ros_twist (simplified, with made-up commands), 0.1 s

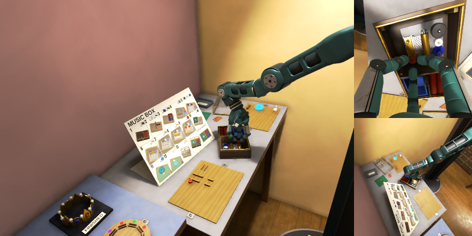R 261 -395 53, 0 1 -100, 45 -89 -1, 20, tips 0 -18 153, 16 9 152, -16 9 152. Base. Camera 727 496 734, -17 -86 -48, -96 25 -10

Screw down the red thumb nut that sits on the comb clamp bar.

twist: {linear: {x: 0.008, y: 0.003, z: 0.007}, angular: {x: 0.00, y: -0.12, z: 2.16}}
gripper: {position: 0.020}
thumb: {thumb_x: 0.000, thumb_y: 0.000, thumb_z: 0.000}
index: {index_x: 0.000, index_y: 0.000, index_z: 0.000}
middle: {middle_x: 0.000, middle_y: 0.000, middle_z: 0.000}
cmd_vel: {linear: {x: 0.000, y: 0.000}, angular: {z: 0.00}}
